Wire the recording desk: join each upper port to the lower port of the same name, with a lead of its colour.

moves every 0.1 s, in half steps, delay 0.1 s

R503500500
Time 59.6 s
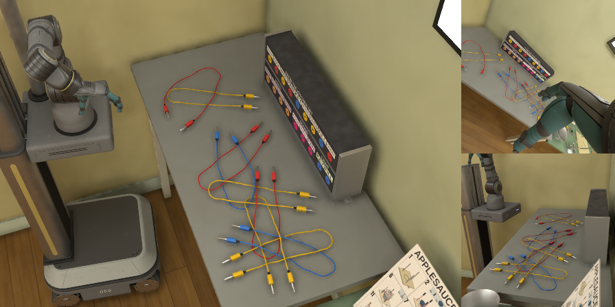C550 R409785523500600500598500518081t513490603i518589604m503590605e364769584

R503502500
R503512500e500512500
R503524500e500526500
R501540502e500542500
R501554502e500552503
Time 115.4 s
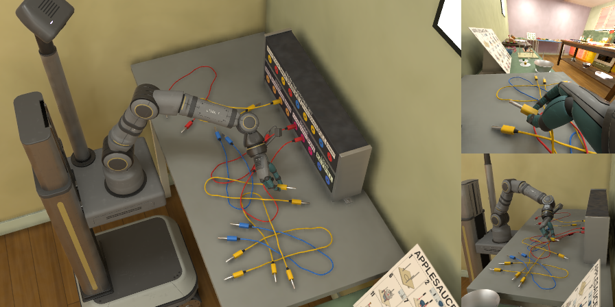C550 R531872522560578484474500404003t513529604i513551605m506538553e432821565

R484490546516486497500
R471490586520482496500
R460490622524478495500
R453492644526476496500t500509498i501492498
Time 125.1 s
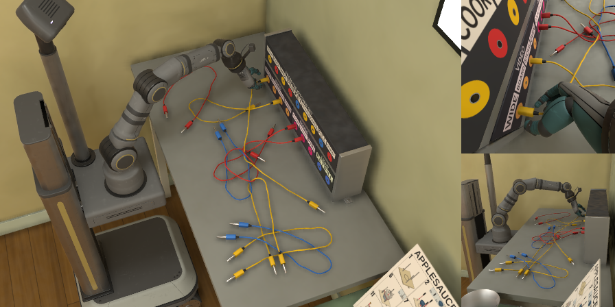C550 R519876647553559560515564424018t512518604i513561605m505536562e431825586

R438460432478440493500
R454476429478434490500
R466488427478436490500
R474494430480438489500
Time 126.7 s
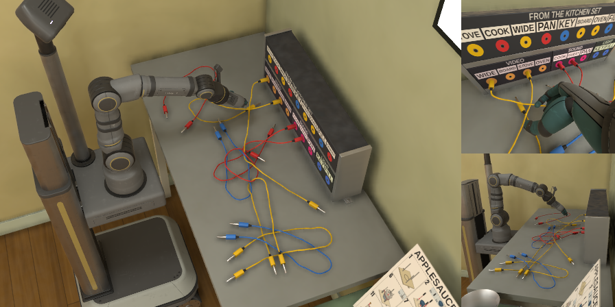C550 R499870613500574567590529468018t512518604i513561605m505536562e401813565

R488506452497460484500
R487508451497458484500
R487510448497458484500
R487512445498456483500
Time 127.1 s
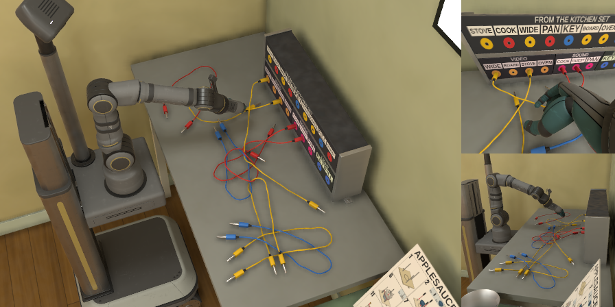C550 R497871606492575565597521487018t512518604i513561605m505536562e399813563

R487514445501454483500
R487518445503450482500
R487524445504448480500
R489528451504450480500
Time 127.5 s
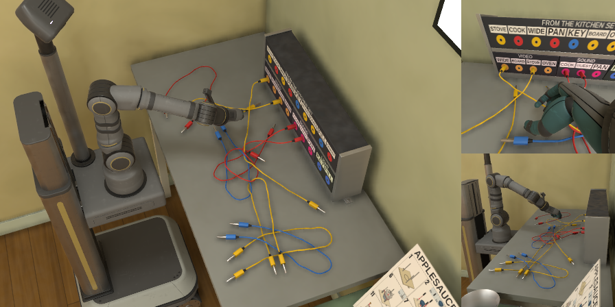C550 R494873598484577562599513510018t512518604i513561605m505536562e401813562

R492534460503456482500
R493532474504466486500
R496528483502476490500
R498518491
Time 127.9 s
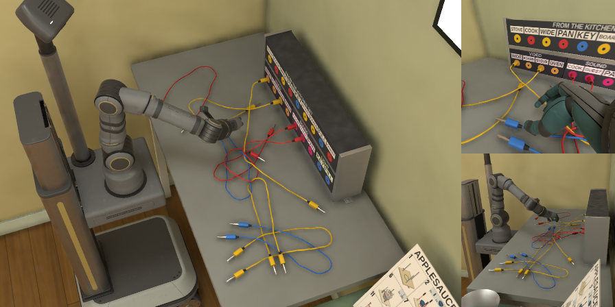C550 R492878591477577559594503534018t512518604i513561605m505536562e407814563

R500510497
R502506499
hold
hold
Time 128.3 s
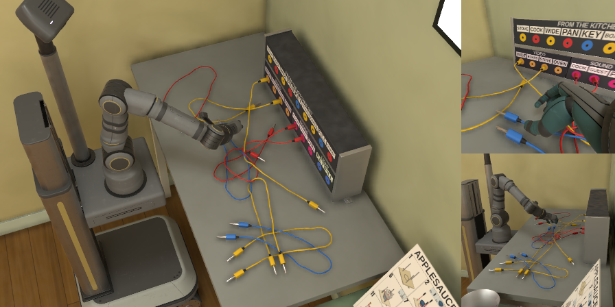C550 R492880590475577558592500539018t512518604i513561605m505536562e410814563

hold
hold
R497502508i500499500
R493506519t501504500i501495499m500500499
R485514537497500500500t501501501i500498500m500500501
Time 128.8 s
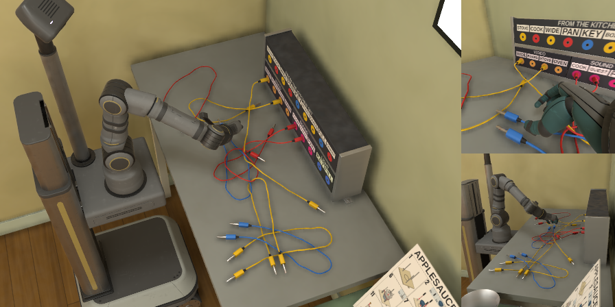C550 R492880590475578558592500539018t512518604i513561605m505536562e410814563

R481522551t500502500i500497500m500500501
R479532555t500507499i500493499m500500499
R481540551499502498500t500502500i500499500m500501500
R488546535t500499500i500502500
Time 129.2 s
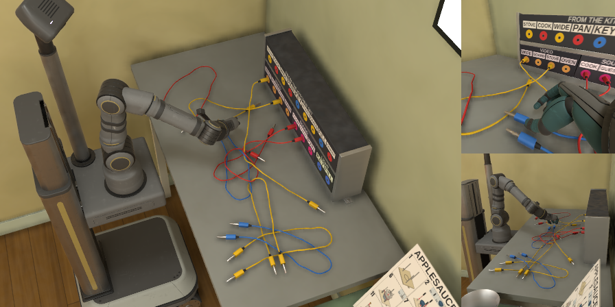C550 R489884597475578557592501539010t513523604i513555605m505536562e408814563

R493546519t500500501i499500501m500500501
R498538507499500498500t500503500i500497500
R498528501i500496500
Rt500505500i500495500
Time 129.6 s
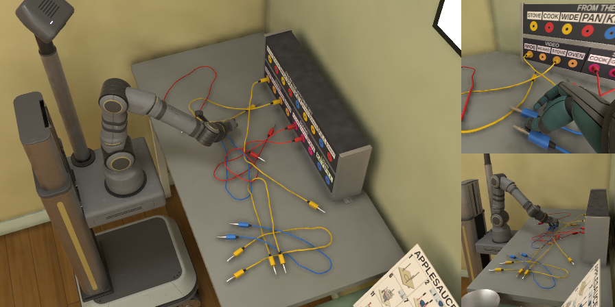C550 R488890601476579557592500539010t513524604i513555605m505537562e409814564

Rt500504500i500496500
Rt499503500i500495500
Rt499504500i500498500
Rt500502499i501496499
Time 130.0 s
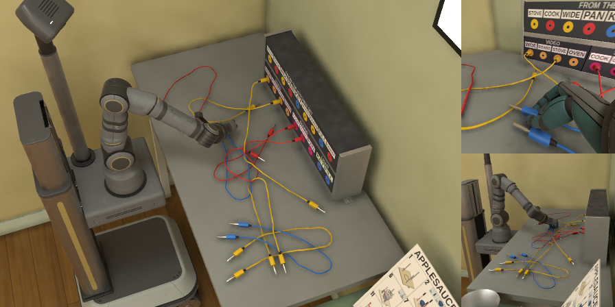C550 R487892601476579557592500539004t513527605i513552606m505537563e410814564

Rt500507498i501491497m500500498
Rt501512496i502487495m500500497
Rt500509497i501491497
R503500500t500506498i501495498m500500497
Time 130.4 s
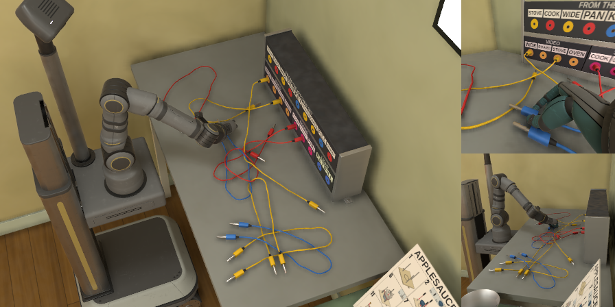C550 R487892601476579557592500539003t514528604i513550605m505537560e410814564

R503488500
R503472500500504503500m500500497
R502446499500510503500i501494498
R503424495498518504500
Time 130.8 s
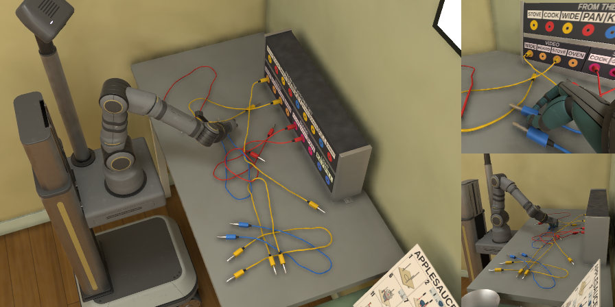C550 R488890601476579557592501538003t513528604i513550605m505537558e409814564

R519414476497534508500m500500497
R539418453498548513500
R562434425499562517500
R579450405499570520500
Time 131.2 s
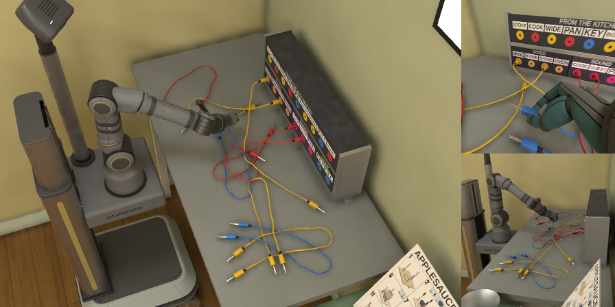C550 R491878597482579559597505522003t513528604i513550605m505537555e401813562

R590466390500576521500
R595478384501578520500
R598486381504580520500t501507498i501493498m500501499
R598490381506580519500t500509497i501492497
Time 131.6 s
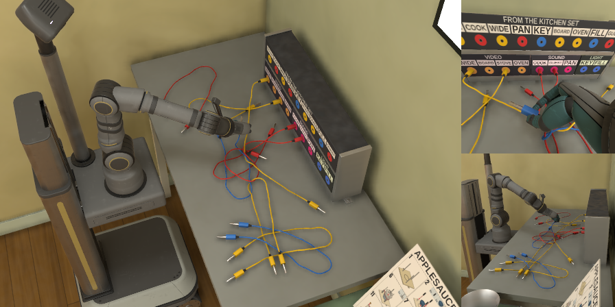C550 R504872581498577563597516484003t513528604i513550605m505537554e403813562

R601494381507580518500t500511497i501490497
R601496381509578516500t501512496i502488496m500500499
R601500381512578516500t500513495i502487495
R602504383513578515500t501514495i503485495
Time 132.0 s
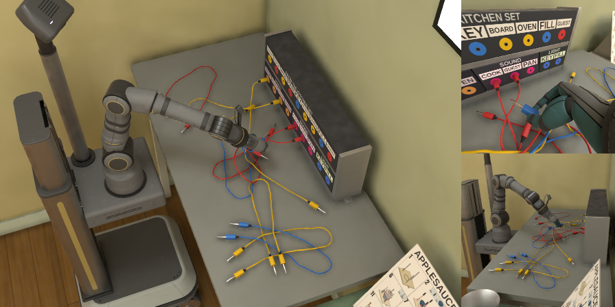C550 R520871563516576563581527447003t514529604i513550605m505538553e413815563

R605512389513578512500
R605520401515576511500t500514495
R599526425514566507500
R589532450512552505500
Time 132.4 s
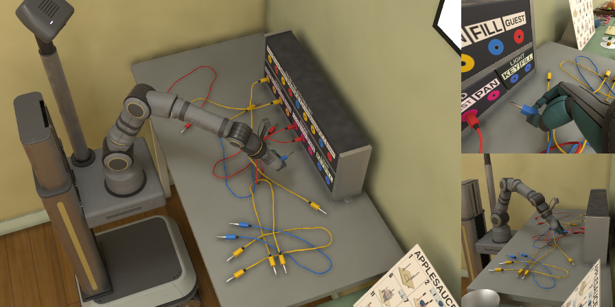C550 R536873546536573559552537423002t514529604i515550605m505538553e428819564

R573532474508538503500
R557530490504526502500
R540524500503516500500
R527518503502510499500
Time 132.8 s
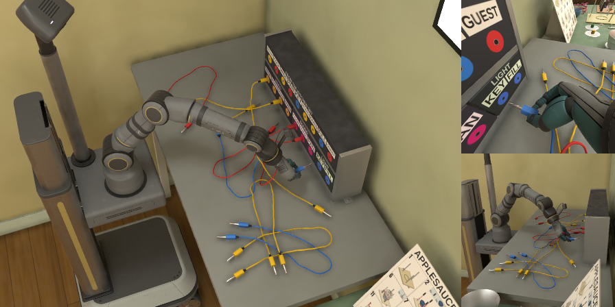C550 R547877541545571553534542416002t514529604i515550606m505538553e441827565

R515510503t501512496i500488495
R510506502t501507498i500493497
Rt501505499i500494498
hold
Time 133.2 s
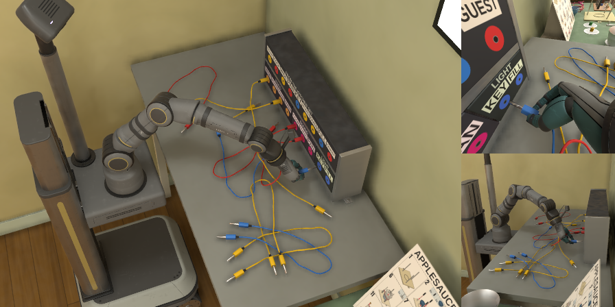C550 R550879541548571552531542415003t514529604i513550605m505538553e444830565

hold
hold
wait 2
R503500500498498504500
R506498500498494507500
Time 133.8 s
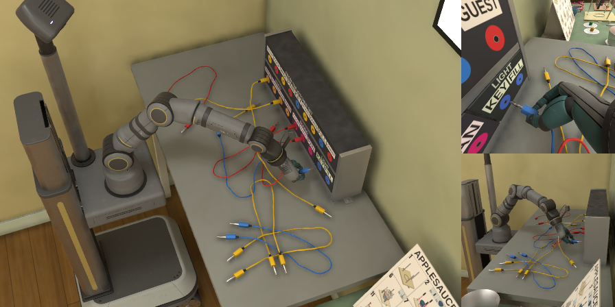C550 R550879541548571552531542415003t514528604i513550605m505538553e444830565

R508498501498492510500
R508498501497490508500
R510498502
R512498505
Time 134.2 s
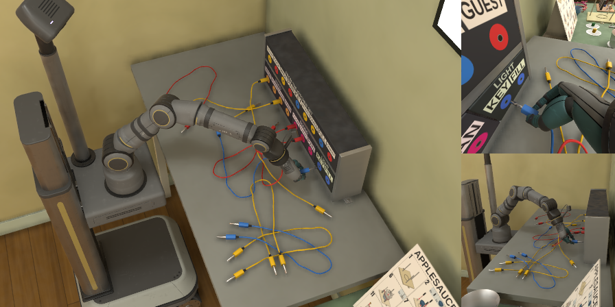C550 R551879541543573553532542415004t514528604i513550605m505538553e446832564

R515498505
R515498505
R515500505
R514500504t499507498m500500501
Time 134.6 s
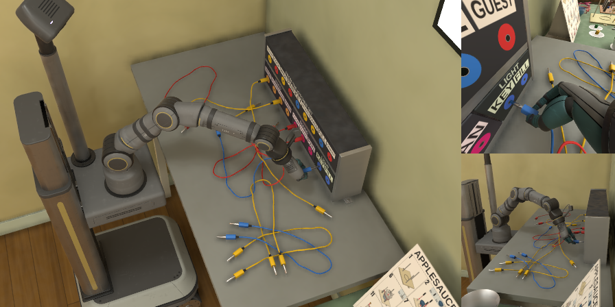C550 R553879542541574553533542416004t514528604i513550605m505538553e448834564

R515500505
R512500505
R510498505
hold
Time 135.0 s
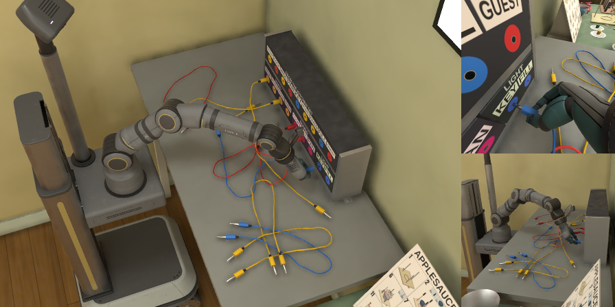C550 R555879543541574553533542416003t514528604i513550605m505538553e450836564

hold
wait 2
R507500502t500510497i501489496
R515500505t501512496i502488495
R523500509t500513496i502487495m500500499
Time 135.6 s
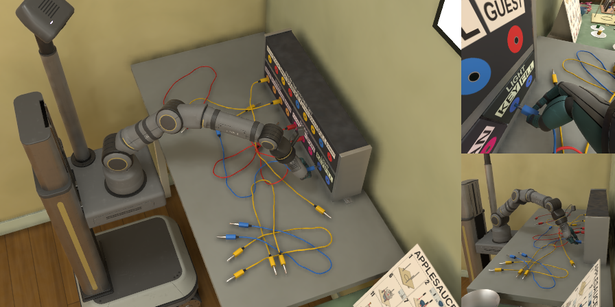C550 R556879543541574553533542416003t513528604i513550605m505538554e450836564

R532500512t501514495i502486495
R532500512t501517494i503483494
R532500512t503520492i504480492
R529500512t503522491i504478490
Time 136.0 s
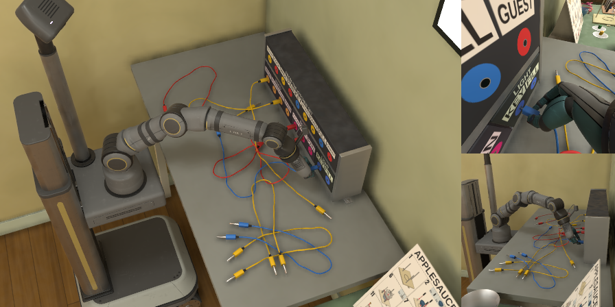C550 R559879544541574553533542416002t512529604i513550605m506538553e454841563

R525500510t504525489i505475488
Rt505528487i506473486
hold
hold
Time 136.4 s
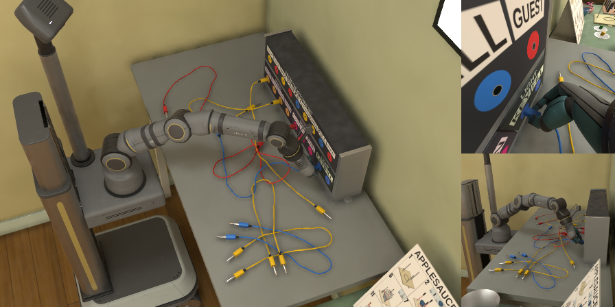C550 R561879545541574553533542416002t509529604i513549605m506537553e456845561

hold
R511504506
R500504503
R489504499
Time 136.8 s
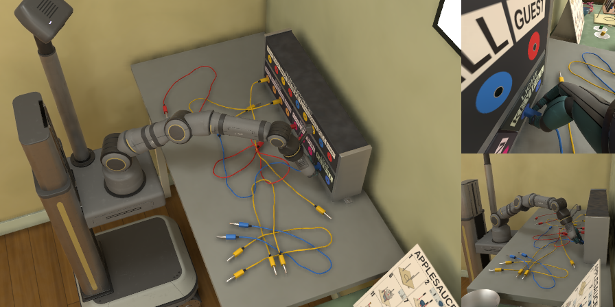C550 R562879545541574553533542416002t509529604i513549605m506537553e457845561

R489502499
R492502499
Rt504524489i505476488
Rt502521491i504479490
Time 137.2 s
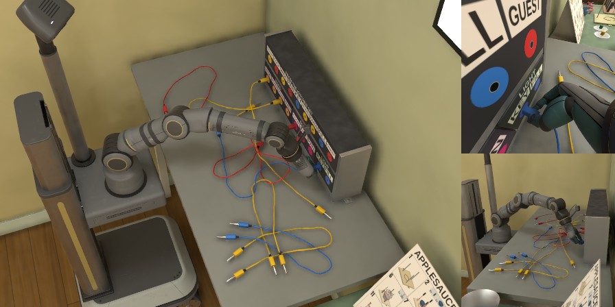C550 R561879545541574553534542416002t512529604i513549605m506537553e455842562

Rt502523490i505477489
Rt502526488i505474486
R500498500t502527487i505473485
hold
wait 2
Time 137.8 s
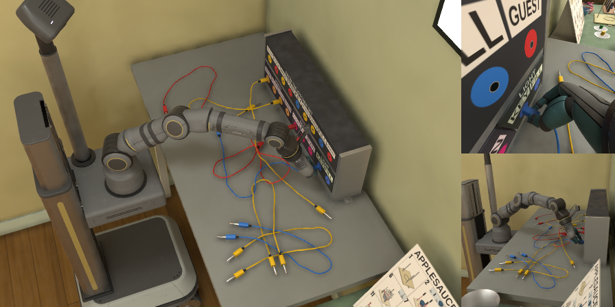C550 R561879545541574553533542416002t512529604i514549605m506537553e455842562

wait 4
Rt502525488i505474486
Rt501513496i502487495
Rt500499500i501500500
Ri500501500
Rt500499500i500501500
Rt500498500i500501500
Rt500497500i500503500
Rt500490500i499509500m500499504
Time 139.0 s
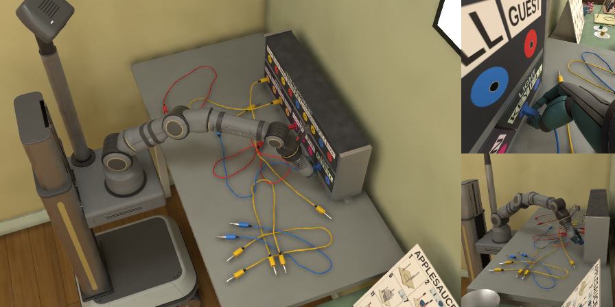C550 R560879545541574553534542416005t512527604i514552606m506537553e454842562

Rt501492500m500500505
Rm500500505
Rm500500505
Rm500500505
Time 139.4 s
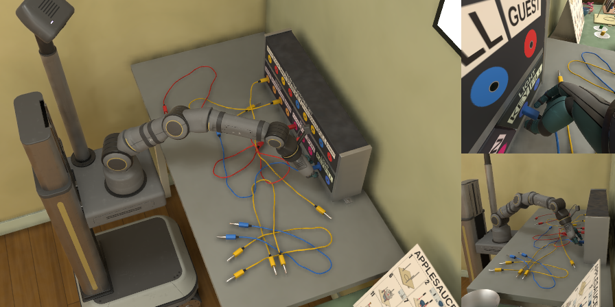C550 R560879545541574553534542416017t512519604i513560606m506537557e454842562

hold
R493496498
R482490494m500500501
R458474488498498501500
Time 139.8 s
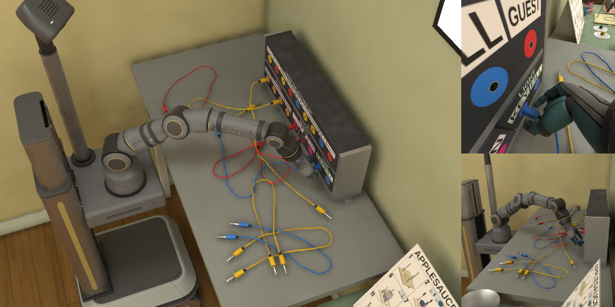C550 R560879545541574553534542416018t513518604i513561606m506537562e454842562

R433456481494496500500
R412446496492494499500
R397452525489492496500
R389466561486490496500
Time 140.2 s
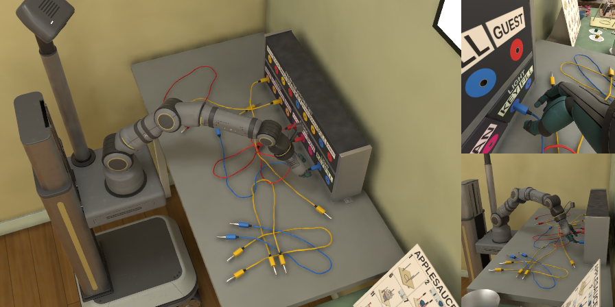C550 R553874543541575552535540415018t513518604i513561606m506537562e447833564

R384478589482490494500
R386488607482488494500
R394494613482488494500
R402498613485488495500
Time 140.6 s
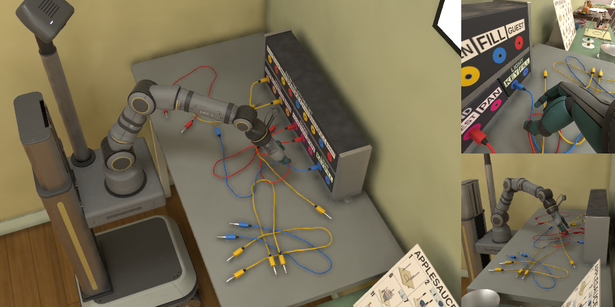C550 R536869554541578548540532414018t513518604i513561606m506537562e427819570

R411500614485490495500
R417502622485490495500
R420502630483490493500
R424504642483488493500
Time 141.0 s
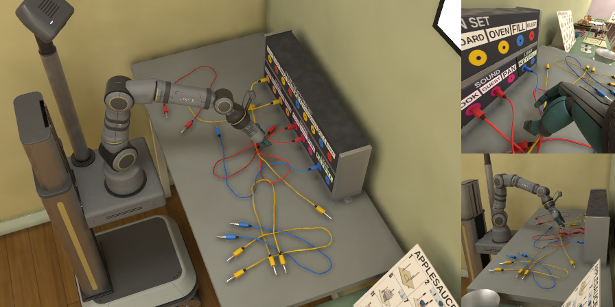C550 R521869571541580544546523414018t513518604i513561606m506537562e411814567

R430506648482488492500
R438510651482488492500
R443514655482488492500
R451520645483490493500
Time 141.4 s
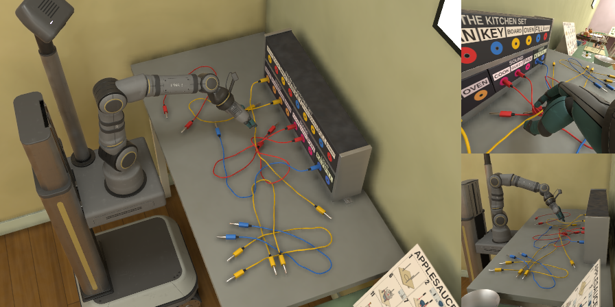C550 R510870593542582538552513415018t513518604i513561606m506537562e405814564

R459526627486490493500
R469530598489492494500
R478532569492494494500
R487528543493496495500
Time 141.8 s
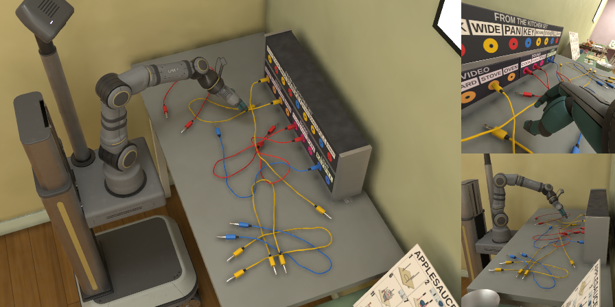C550 R503874613543584534556504417018t513518604i513561606m506537562e408814571

R494524524
R498518513
R500512506500498500500
hold
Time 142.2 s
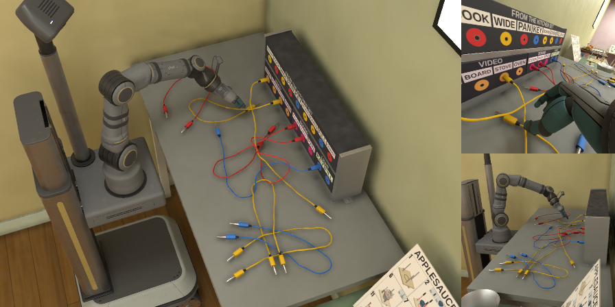C550 R502878619544584532558501418018t513518604i513561606m506537562e409815574

hold
hold
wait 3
R502500496
hold
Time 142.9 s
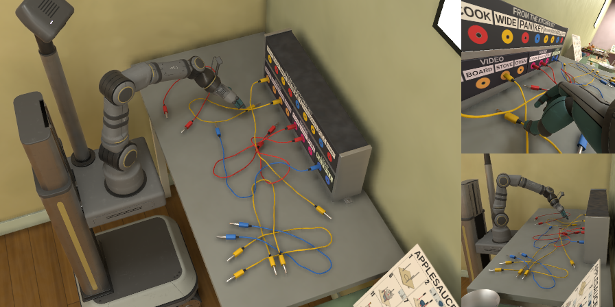C550 R502879619544584532558501419018t513518604i513561606m506537562e409815574

hold
hold
hold
R505502512t500502500i500498499
R510506523t500504500i500495499
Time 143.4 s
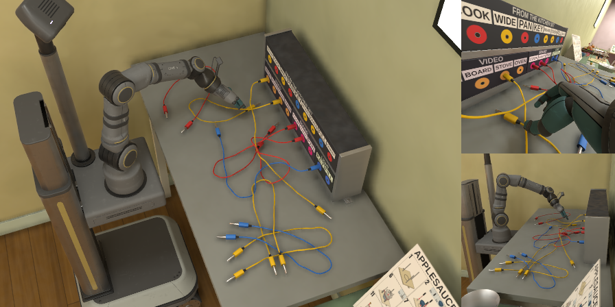C550 R502879619544584532558501419018t513518604i513561606m506537562e409815574

R515516545t500502500i499498500
R520524560499500498500t500503500i500497500
R520534560t500499500i500501500
R518542551
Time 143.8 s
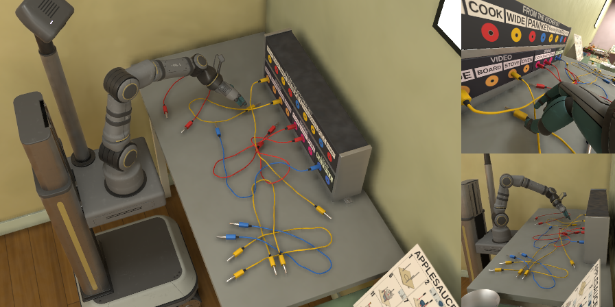C550 R504881625544584532558500419014t513521604i513558605m506537562e412816578

R517542525500500500500t500499500
R518536503
R520524483
R522514473
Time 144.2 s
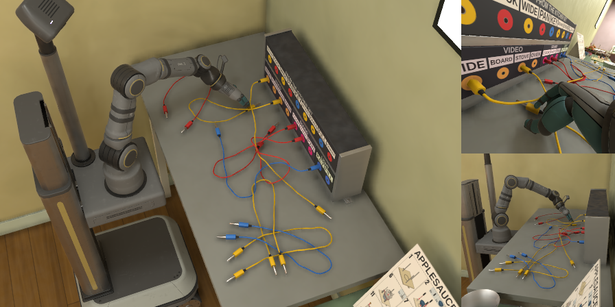C550 R506887630544584531558500418015t513520604i513559605m506537562e416819585

R520508472
R517508474
R513512481
R508516488
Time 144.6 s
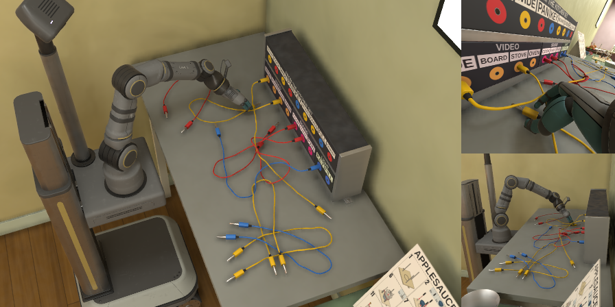C550 R509889626544584532558500419015t513520604i513559605m506537562e417819585

R505516493
R503514497
hold
R502506499
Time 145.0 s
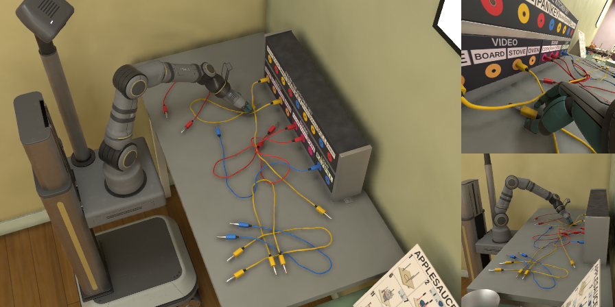C550 R510891625544584531558500418015t513520604i513559605m506537562e418819585

hold
hold
hold
Rt500505500i500496500
